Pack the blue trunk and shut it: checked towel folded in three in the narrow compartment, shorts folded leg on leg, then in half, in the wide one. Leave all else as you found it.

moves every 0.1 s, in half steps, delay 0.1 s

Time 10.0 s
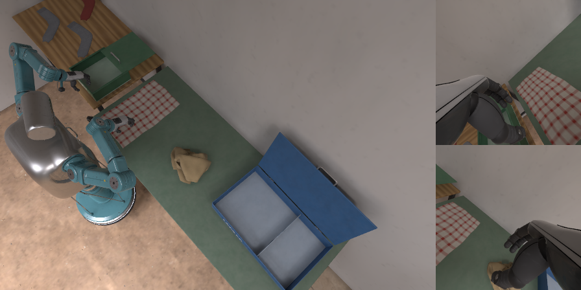C566 R392845429501599511576492564049t515515624i521579626m504580625e406812343 L323849494500600500428500431050t515486624i521421625m504420625e250816522

R545480483522508499500e487528439
R549476480526508499500e487538436
R550474479528508500500e487546436
R551476477531506500500e486556438
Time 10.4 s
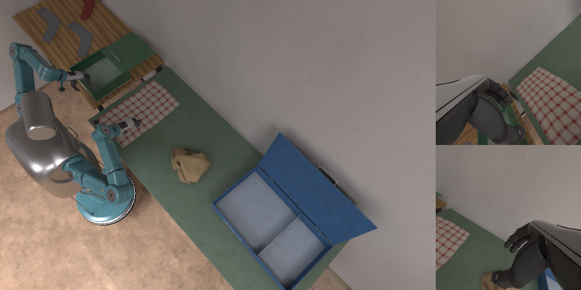C566 R402840425503596529580481557049t515515624i521579626m504580625e403820330 L323849494500600500428500431050t515486624i521421625m504420625e250816522

R551480477532506501500e486566441
R554486476534506502500e488580446
R555496477535506504500e488590458
R556514480531508507500
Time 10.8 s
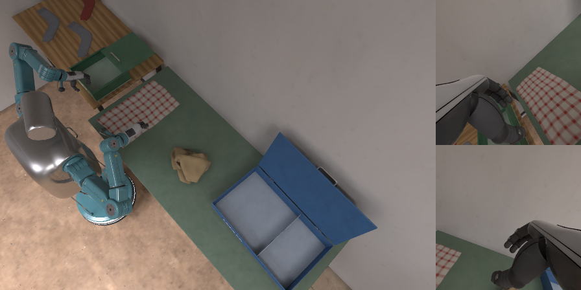C566 R414837421503586551582469548049t515515624i521579626m504580625e401836319 L323849494500600500428500431050t515486624i521421625m504420625e250816522

R553536485522510511500
R551562493511512516500e500588500
R547582500505514519500e503588514
R538600506498514522500e504584521
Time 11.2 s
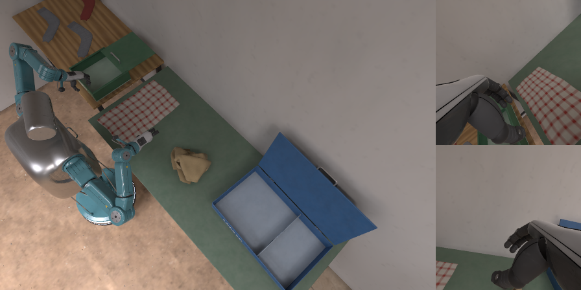C566 R425848419499579561589473537049t515515624i521579626m504580625e401856318 L323849494500600500428500431050t515486624i521421625m504420625e250816522

R528616512490514524500e504574528
R514622520486512527500e505572535
R497622528485508526500e504568540
R482622538482502522500e505564547
